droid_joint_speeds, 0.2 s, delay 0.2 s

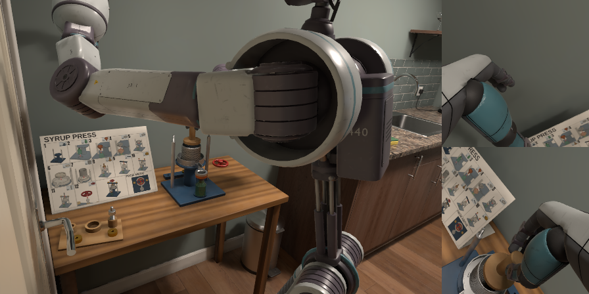R joints 59 63 -49 124 49 -75 46, 619 -258 307, 1 0 -100, 99 15 1, 19, tips 21 37 153, 30 77 154, 6 76 154. L joints 92 12 -34 73 43 -100 15, 861 47 619, 0 0 -100, -94 33 0, 119, tips 21 14 152, 30 -130 154, 6 -130 154. Torso joints 546. Base. Camera -184 685 705, 52 -77 -37, -80 -59 8

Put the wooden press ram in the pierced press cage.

[-0.02, 0.00, -0.01, 0.02, -0.02, 0.00, 0.02, 0.97, 0.000, 0.000, 0.000, 0.000, 0.000, 0.000, 0.000, 0.000, 0.000, 0.00, 0.00, 0.00, 0.00, 0.00, 0.00, 0.00, 0.00, 0.000, 0.000, 0.000, 0.000, 0.000, 0.000, 0.000, 0.000, 0.000, 0.000, 0.000, 0.000, 0.00]
